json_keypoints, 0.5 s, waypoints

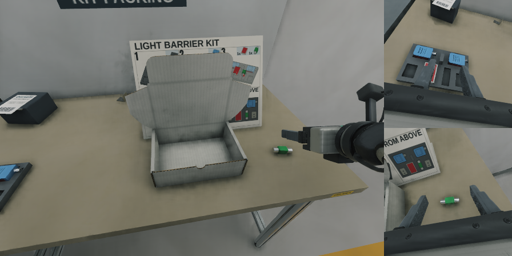R 464 -214 110, 77 15 -61, 21 -98 2, 82. L 166 554 119, 80 27 -53, 31 -95 0, 47. Base. Head 10 42. Camera 122 15 395, 73 13 -67, 17 -98 0
{"right": {"points": [370.8, -231.9, 183.2, 453.1, -163.8, 108.5, 474.4, -263.5, 110.7]}, "left": {"points": [69.5, 522.0, 183.0, 176.3, 522.4, 118.9, 155.3, 585.9, 119.2]}, "base": [0.0, 0.0, 0.000], "head": [0.174, 0.733]}

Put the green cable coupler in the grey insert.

{"right": {"points": [388.3, -215.0, 133.8, 475.0, -150.3, 61.0, 490.4, -251.1, 61.1]}, "left": {"points": [69.7, 522.0, 182.8, 176.5, 522.3, 118.7, 155.6, 585.8, 119.0]}}
